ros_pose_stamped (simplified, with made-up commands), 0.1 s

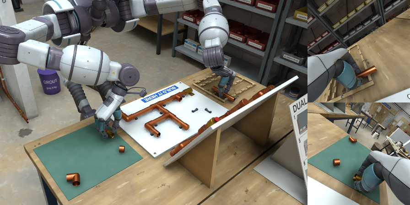R 702 -310 826, 0 1 -100, 0 -100 -1, 9, tips 22 36 153, 24 77 155, 8 54 91. L 803 315 831, 0 0 -100, 5 -100 0, 5, tips 21 -39 153, 24 -75 155, 9 -54 88. Base. Camera 1481 -783 1607, -61 55 -57, 65 76 4
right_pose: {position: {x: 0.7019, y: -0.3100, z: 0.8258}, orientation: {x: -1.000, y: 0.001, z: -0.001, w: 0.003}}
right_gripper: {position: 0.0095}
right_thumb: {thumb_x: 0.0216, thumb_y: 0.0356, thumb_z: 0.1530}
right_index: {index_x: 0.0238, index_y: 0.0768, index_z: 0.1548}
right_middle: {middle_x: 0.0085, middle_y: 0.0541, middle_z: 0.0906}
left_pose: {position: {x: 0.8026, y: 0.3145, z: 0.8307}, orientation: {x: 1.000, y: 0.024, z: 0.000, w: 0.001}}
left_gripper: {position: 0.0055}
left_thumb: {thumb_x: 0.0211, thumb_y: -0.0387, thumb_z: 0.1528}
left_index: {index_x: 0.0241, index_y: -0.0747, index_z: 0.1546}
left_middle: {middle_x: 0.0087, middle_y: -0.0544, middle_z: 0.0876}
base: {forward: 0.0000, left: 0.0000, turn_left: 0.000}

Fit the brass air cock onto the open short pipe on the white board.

right_pose: {position: {x: 0.7019, y: -0.3100, z: 0.8259}, orientation: {x: -1.000, y: 0.001, z: -0.001, w: 0.003}}
right_gripper: {position: 0.0000}
right_thumb: {thumb_x: 0.0235, thumb_y: 0.0512, thumb_z: 0.1484}
right_index: {index_x: 0.0265, index_y: 0.0602, index_z: 0.1492}
right_middle: {middle_x: 0.0085, middle_y: 0.0541, middle_z: 0.0867}
left_pose: {position: {x: 0.8026, y: 0.3145, z: 0.8309}, orientation: {x: 1.000, y: 0.024, z: 0.000, w: 0.001}}
left_gripper: {position: 0.0000}
left_thumb: {thumb_x: 0.0234, thumb_y: -0.0562, thumb_z: 0.1476}
left_index: {index_x: 0.0268, index_y: -0.0580, index_z: 0.1488}
left_middle: {middle_x: 0.0087, middle_y: -0.0542, middle_z: 0.0837}
base: {forward: 0.0000, left: 0.0002, turn_left: 0.000}
